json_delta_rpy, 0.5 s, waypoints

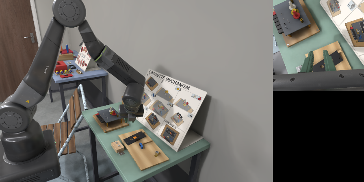R 519 -49 107, 18 50 -85, 94 -34 0, 24. Camera 165 -759 607, 44 80 -40, 88 -47 2

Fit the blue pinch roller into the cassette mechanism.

{"arm": {"position": {"x": 9.6, "y": -108.9, "z": -40.5}, "rotation": {"roll": -0.3, "pitch": 0.2, "yaw": 9.2}}}
